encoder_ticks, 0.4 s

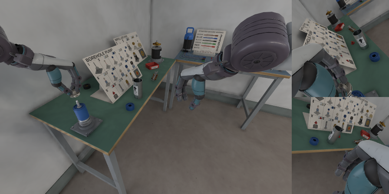R joints 150 58 -105 132 -104 62 -125, 613 -120 212, -1 1 -100, 91 42 0, 34, tips 21 31 153, 34 85 155, 9 85 154. L joints 5 103 36 126 82 -53 35, 644 338 221, 7 -3 -100, -96 27 -7, 7, tips 21 -44 152, 34 -72 154, 9 -71 154. Torso joints 329. Base. Camera 251 7 493, 80 6 -60, 7 -100 0
3759,2707,849,3550,865,2755,628,34,21,31,153,34,85,155,9,85,154,2109,3224,2460,3484,2977,1448,2447,7,21,-44,152,34,-72,154,9,-71,154,329,0,0,2048

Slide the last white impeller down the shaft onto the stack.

3760,2706,849,3550,865,2757,628,34,21,31,153,33,86,155,9,85,154,2096,3214,2451,3484,2974,1460,2426,0,23,-54,149,33,-65,152,9,-67,153,329,0,0,2048
